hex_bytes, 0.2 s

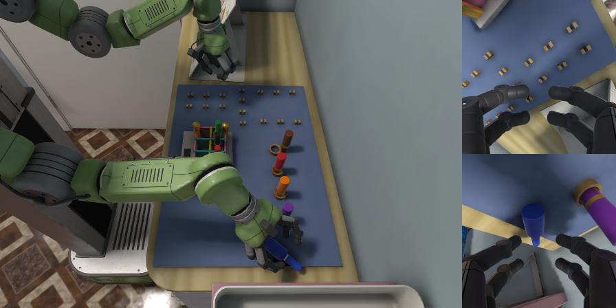R 128 621 167, 58 77 -26, 63 -21 75, 45, tips 18 -30 146, 18 30 147, -18 30 146, -18 -30 146. L -22 571 676, 14 99 0, -76 11 64, 21, tips 18 18 130, 18 -19 131, -18 -19 131, -18 19 131. Base. Camera 1570, 2 83 55, 100 -2 0

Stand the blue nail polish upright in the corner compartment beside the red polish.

8357EF841800800800A45800800800800800800800800800800800800800800800800800800D48800800800800800800800800800800800800800800800
